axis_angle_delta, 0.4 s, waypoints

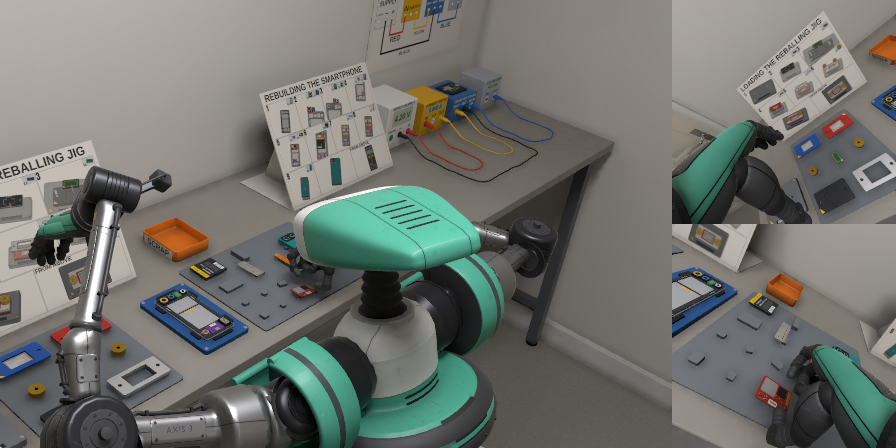R 441 -246 23, 0 19 -98, 100 -1 0, 25, tips 16 19 107, 16 75 108, 6 43 74, -10 40 66, -22 39 59. L 457 301 281, 0 0 -100, -100 0 0, 96, tips 15 12 123, 21 -106 124, 4 -106 125, -13 -107 122, -28 -104 102. Base. Camera -490 939 1055, 51 -70 -50, -75 -65 12

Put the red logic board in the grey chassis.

right position: -0.1 0.3 -1.7; gripper: 2.5; thumb: 0.0 0.1 0.0; index: 0.0 -0.2 0.0; middle: 0.0 0.0 0.0; ring: 0.0 0.0 0.0; little: 0.0 0.0 0.0
base: 0.0 0.0 0.0
